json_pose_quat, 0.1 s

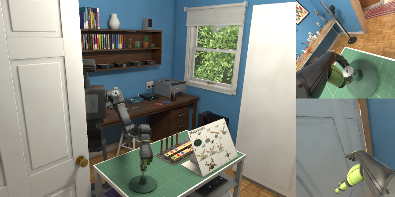R 392 -283 535, 70 51 -50, 69 -66 29, 96, tips 15 -12 123, 21 106 124, 4 106 125, -13 107 122, -28 104 102. L 634 308 121, 0 0 -100, -99 13 0, 32, tips 17 -21 124, 25 -67 126, 7 -67 126, -10 -43 56, -22 -42 50. Base. Camera 1803 33 886, -93 24 -27, 25 97 1
{"right": {"position": [0.392, -0.283, 0.535], "rotation": [0.072, -0.766, -0.404, -0.495], "gripper": 0.096, "thumb": [0.015, -0.012, 0.123], "index": [0.021, 0.106, 0.124], "middle": [0.004, 0.106, 0.125], "ring": [-0.013, 0.107, 0.122], "little": [-0.028, 0.104, 0.102]}, "left": {"position": [0.634, 0.308, 0.121], "rotation": [0.002, 0.661, -0.750, -0.001], "gripper": 0.032, "thumb": [0.017, -0.021, 0.124], "index": [0.025, -0.067, 0.126], "middle": [0.007, -0.067, 0.126], "ring": [-0.010, -0.043, 0.056], "little": [-0.022, -0.042, 0.050]}, "base": [0.000, 0.000, 0.000]}

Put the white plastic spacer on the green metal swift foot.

{"left": {"position": [0.636, 0.310, 0.115], "rotation": [0.000, 0.663, -0.749, 0.000], "gripper": 0.017, "thumb": [0.019, -0.050, 0.115], "index": [0.022, -0.051, 0.121], "middle": [0.006, -0.054, 0.120], "ring": [-0.011, -0.042, 0.056], "little": [-0.021, -0.041, 0.051]}}
